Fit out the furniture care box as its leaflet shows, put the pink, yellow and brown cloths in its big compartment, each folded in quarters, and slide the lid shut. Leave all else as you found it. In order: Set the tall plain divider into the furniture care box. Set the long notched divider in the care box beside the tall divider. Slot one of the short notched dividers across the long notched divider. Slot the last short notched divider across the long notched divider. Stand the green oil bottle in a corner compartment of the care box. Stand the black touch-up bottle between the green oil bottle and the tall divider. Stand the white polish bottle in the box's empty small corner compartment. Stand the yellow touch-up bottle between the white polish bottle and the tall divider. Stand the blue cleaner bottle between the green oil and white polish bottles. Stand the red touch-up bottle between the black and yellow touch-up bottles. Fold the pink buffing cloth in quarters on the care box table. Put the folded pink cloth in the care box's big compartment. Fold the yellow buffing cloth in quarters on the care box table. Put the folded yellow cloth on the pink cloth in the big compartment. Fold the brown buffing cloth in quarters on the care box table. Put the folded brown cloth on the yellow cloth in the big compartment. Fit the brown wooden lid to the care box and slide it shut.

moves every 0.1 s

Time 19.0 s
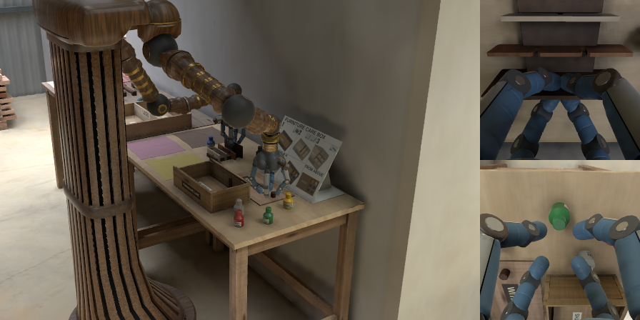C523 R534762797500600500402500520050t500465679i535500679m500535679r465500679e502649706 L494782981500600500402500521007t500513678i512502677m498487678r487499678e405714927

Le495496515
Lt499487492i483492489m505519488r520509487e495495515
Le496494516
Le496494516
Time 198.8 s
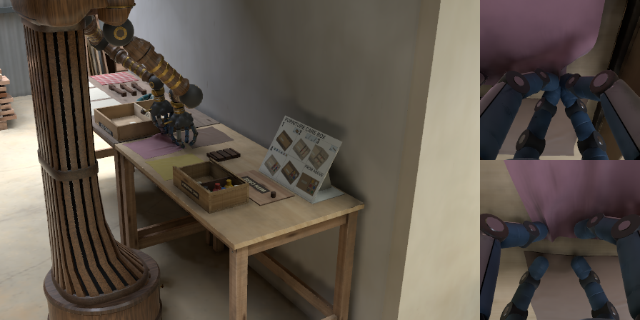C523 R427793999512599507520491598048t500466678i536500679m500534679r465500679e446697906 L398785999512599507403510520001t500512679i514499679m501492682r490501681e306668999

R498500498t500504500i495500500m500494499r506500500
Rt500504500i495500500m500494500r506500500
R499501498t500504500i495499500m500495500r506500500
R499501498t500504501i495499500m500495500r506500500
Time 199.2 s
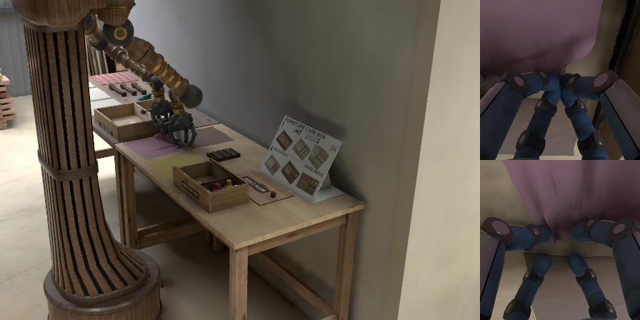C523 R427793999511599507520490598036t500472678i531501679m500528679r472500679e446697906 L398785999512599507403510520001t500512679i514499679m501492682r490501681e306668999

R498501498t500504501i495499500m500494500r506500500
Rt500504500i495499500m500495500r506500499
R499501498t500505500i494499500m500494500r506500500
R499501498t500505500i494499500m500494500r506500500
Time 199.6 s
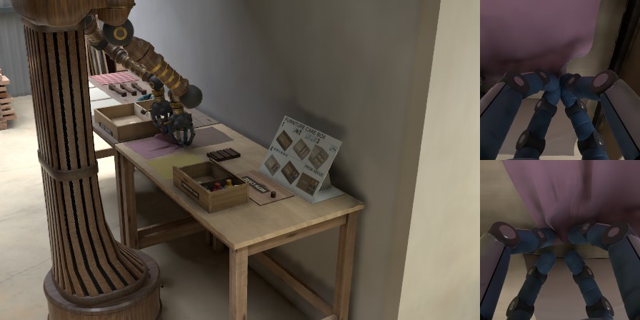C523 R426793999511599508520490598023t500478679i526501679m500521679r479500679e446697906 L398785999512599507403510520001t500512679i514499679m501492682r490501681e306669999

R499501498t500505500i494499500m500494500r506500500
R499501497t500505500i494499499m500494499r506500499
R499502497t500505500i493499499m500494499r506500499
Rt500505500i494498499m500494500r506500500
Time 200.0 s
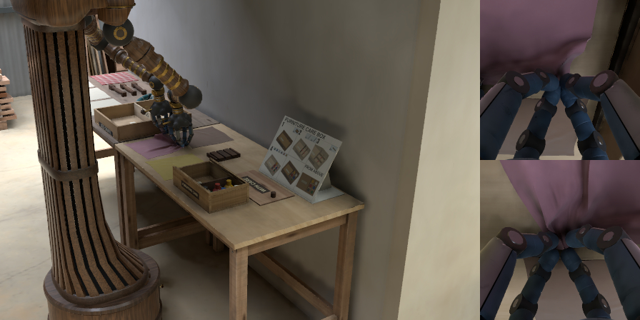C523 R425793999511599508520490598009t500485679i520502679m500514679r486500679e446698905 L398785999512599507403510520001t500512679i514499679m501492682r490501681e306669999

R500501498t500505500i494498500m500495500r505500500
R500501498t500505500i500498500m500495500r505500500
R500501497t500505500m500494499r507500499
Rt500506500m500492501r508500501
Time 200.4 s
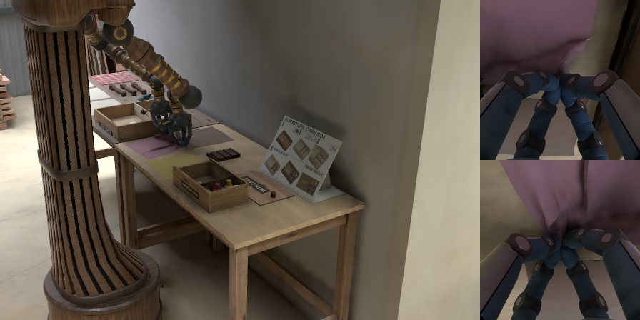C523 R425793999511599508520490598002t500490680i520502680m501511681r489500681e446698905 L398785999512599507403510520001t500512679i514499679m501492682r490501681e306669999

Rt500506499m499491500r509500500
Rt500508500m499490498r510499498
Rt500508499i496499498m498490496r509499496
Rt500509495i490499496m498484493r516499493 L500499499
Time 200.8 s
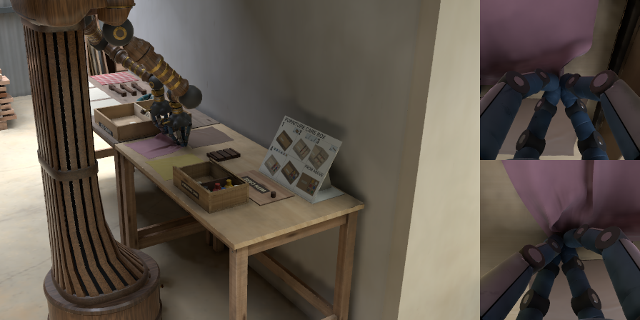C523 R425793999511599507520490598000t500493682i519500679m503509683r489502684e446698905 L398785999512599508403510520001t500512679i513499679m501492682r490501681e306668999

Rt500509493i489500495m497484492r518498491
Ri491500496
hold
R500499499i491500496m496487493r518498491
R499499498t500513492i487500493m496482490r523498488
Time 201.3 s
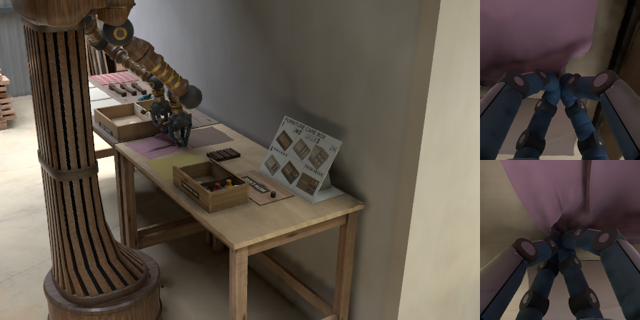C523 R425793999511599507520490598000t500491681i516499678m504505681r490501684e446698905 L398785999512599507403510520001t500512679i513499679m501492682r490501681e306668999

R499499497t500514492i486501493
R499497496t500515492m497482491r524499488
R499495496
R498494497
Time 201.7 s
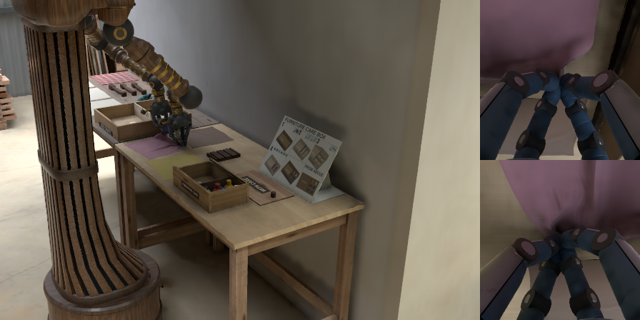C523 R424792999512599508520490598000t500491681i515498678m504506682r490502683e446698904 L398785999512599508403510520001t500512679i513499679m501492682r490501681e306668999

R498494497
R497492496
R496490494
R495489493
